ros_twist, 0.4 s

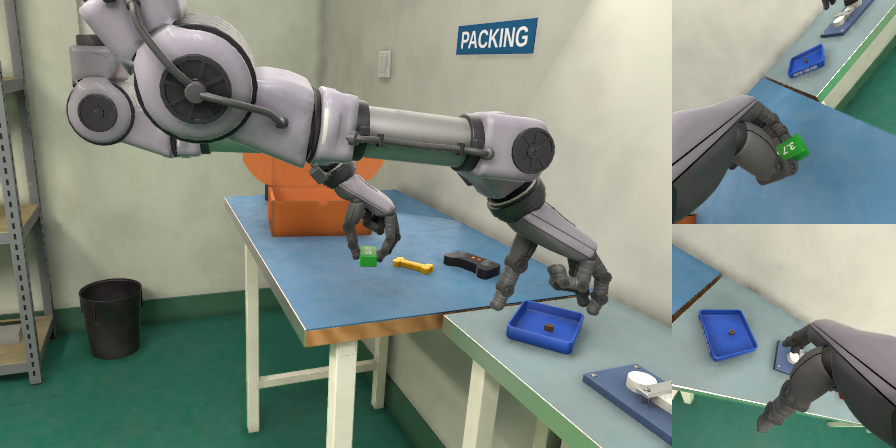R 622 -29 104, 0 0 -100, 100 0 0, 96, tips 15 -12 123, 26 105 124, 5 106 125, -11 40 66, -27 37 60. L 442 248 69, 0 0 -100, -100 7 0, 23, tips 15 -25 124, 22 -63 125, 5 -64 125, -12 -43 56, -28 -40 51. Base. Camera 303 -623 377, 8 96 -28, 100 -8 4

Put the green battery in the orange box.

right_twist: {linear: {x: 0.000, y: 0.000, z: 0.000}, angular: {x: 0.00, y: 0.00, z: 0.00}}
right_gripper: {position: 0.096}
right_thumb: {thumb_x: 0.000, thumb_y: 0.000, thumb_z: 0.000}
right_index: {index_x: 0.000, index_y: 0.000, index_z: 0.000}
right_middle: {middle_x: 0.000, middle_y: 0.000, middle_z: 0.000}
right_ring: {ring_x: 0.000, ring_y: 0.000, ring_z: 0.000}
right_little: {little_x: 0.000, little_y: 0.000, little_z: 0.000}
left_twist: {linear: {x: -0.061, y: 0.184, z: 0.030}, angular: {x: 0.03, y: -0.02, z: 0.35}}
left_gripper: {position: 0.009}
left_thumb: {thumb_x: 0.000, thumb_y: 0.000, thumb_z: 0.000}
left_index: {index_x: 0.000, index_y: 0.000, index_z: 0.000}
left_middle: {middle_x: 0.000, middle_y: 0.000, middle_z: 0.000}
left_ring: {ring_x: 0.000, ring_y: 0.000, ring_z: 0.000}
left_little: {little_x: 0.000, little_y: 0.000, little_z: 0.000}
cmd_vel: {linear: {x: 0.000, y: 0.000}, angular: {z: 0.000}}
